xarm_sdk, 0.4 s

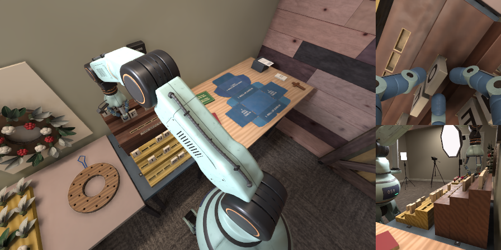R 621 113 221, 1 0 -100, 100 0 1, 31, tips 0 -24 146, 20 12 146, -20 12 146. Base. Camera 29 164 790, 46 -37 -80, -63 -78 0
arm.set_servo_cartesian([621.3, 113.5, 221.3, 179.6, -0.2, 90.0])
arm.set_gripper_position(186)
arm.move_thumb(0.0, -24.3, 146.1)
arm.move_index(20.0, 11.8, 146.2)
arm.move_middle(-19.9, 11.7, 146.1)
base.move(0.0, 0.0, 0.0)

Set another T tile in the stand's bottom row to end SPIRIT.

arm.set_servo_cartesian([580.7, 81.4, 245.9, 179.6, 0.0, 89.9])
arm.set_gripper_position(201)
arm.move_thumb(0.0, -25.3, 146.1)
arm.move_index(21.7, 12.2, 146.2)
arm.move_middle(-21.5, 12.1, 146.3)
base.move(0.0, 0.1, 0.0)
